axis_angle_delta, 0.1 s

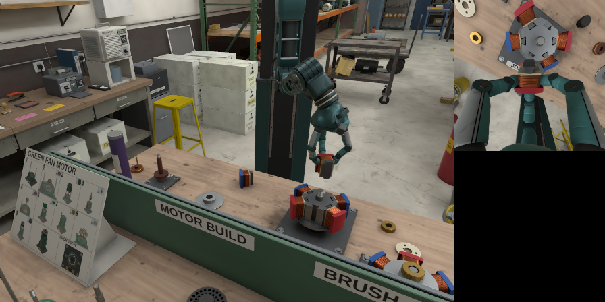R 374 119 951, 6 0 -100, -34 -94 -2, 25, tips 0 -27 151, 23 13 151, -7 4 151. Base. Camera 1159 -12 1383, -87 -17 -47, -17 98 -3

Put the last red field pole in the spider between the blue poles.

position: 0.6 0.9 -1.6; rotation: 0.05 0.12 -0.99 17.1; gripper: 1.0; thumb: 0.0 3.0 -1.7; index: -3.7 -1.9 -2.6; middle: 3.5 -2.1 -3.5
base: 0.0 0.0 0.0
